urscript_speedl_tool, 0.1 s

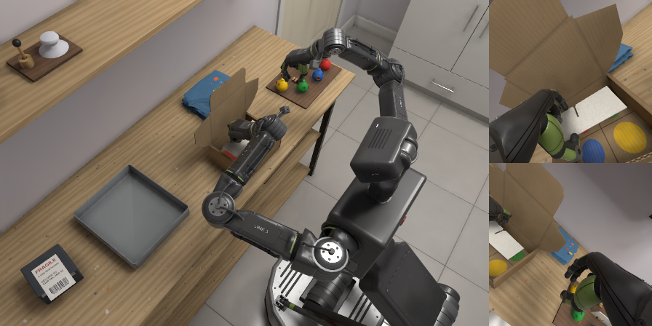R 200 996 1060, -1 100 0, -87 -1 49, 24, tips 15 27 124, 23 66 126, 6 66 125, -10 40 66, -22 39 59. L 21 1110 870, -9 99 8, 80 12 -59, 32, tips 15 -15 109, 16 -79 109, 6 -45 64, -10 -42 57, -22 -42 52. Base. Camera 2015, 2 82 57, 100 -3 0

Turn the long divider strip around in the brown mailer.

speedl(in_tool([0.000, 0.000, 0.000, 0.00, 0.00, 0.00]), a=5) # right
rq_move(191) # right
set_thumb([0.000, 0.000, 0.000]) # right
set_index([0.000, 0.000, 0.000]) # right
set_middle([0.000, 0.000, 0.000]) # right
set_ring([0.000, 0.000, 0.000]) # right
set_little([0.000, 0.000, 0.000]) # right
speedl(in_tool([-0.028, -0.004, -0.041, 0.70, 0.04, 0.05]), a=5) # left
rq_move(211) # left
set_thumb([0.000, 0.000, 0.000]) # left
set_index([0.000, 0.000, 0.000]) # left
set_middle([0.000, 0.000, 0.000]) # left
set_ring([0.000, 0.000, 0.000]) # left
set_little([0.000, 0.000, 0.000]) # left
set_base([0.000, 0.000, 0.00])
